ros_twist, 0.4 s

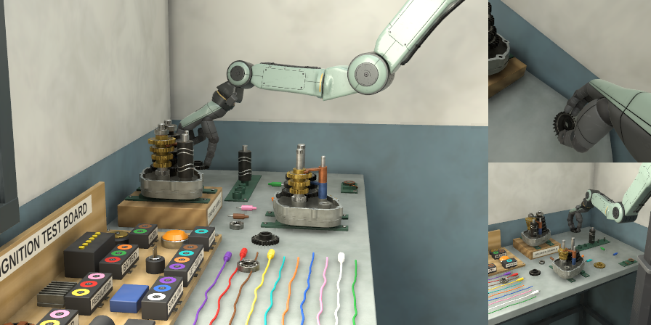R 752 197 79, 1 1 -100, 90 44 1, 42, tips 18 25 148, 30 83 149, 8 89 150, -13 51 68. Base. Camera -427 1607 457, 57 -79 -21, -81 -59 0

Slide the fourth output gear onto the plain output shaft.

twist: {linear: {x: -0.187, y: 0.042, z: 0.079}, angular: {x: -0.01, y: 0.00, z: 0.09}}
gripper: {position: 0.027}
thumb: {thumb_x: 0.000, thumb_y: 0.000, thumb_z: 0.000}
index: {index_x: 0.000, index_y: 0.000, index_z: 0.000}
middle: {middle_x: 0.000, middle_y: 0.000, middle_z: 0.000}
ring: {ring_x: 0.000, ring_y: 0.000, ring_z: 0.000}
cmd_vel: {linear: {x: 0.000, y: 0.000}, angular: {z: 0.000}}
